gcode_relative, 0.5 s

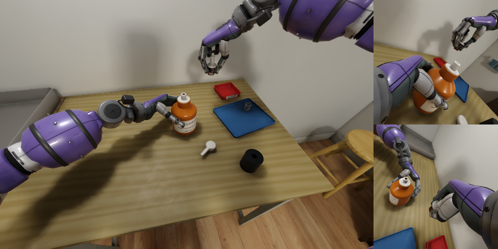R 603 -217 179, 0 1 -100, 55 84 1, 13, tips 16 31 124, 23 60 126, 5 59 125, -11 43 56. L 536 -103 68, -36 -84 -40, -92 40 -1, 79, tips 16 6 125, 22 -87 126, 5 -88 126, -12 -87 122. Base. Head -15 48. Camera 183 -20 411, 64 -17 -74, -26 -97 0

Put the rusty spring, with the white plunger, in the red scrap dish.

T1 G91 G1 X62.6 Y-97.7 Z-24.7 A-0.2 B0.1 C-11.9 S0.5
T1 M100 (thumb) -0.9 -0.3 0.0
T1 M100 (index) 0.6 -1.1 -0.7
T2 G91 G1 X0.0 Y0.0 Z0.0 A0.0 B0.0 C0.0 S63.8
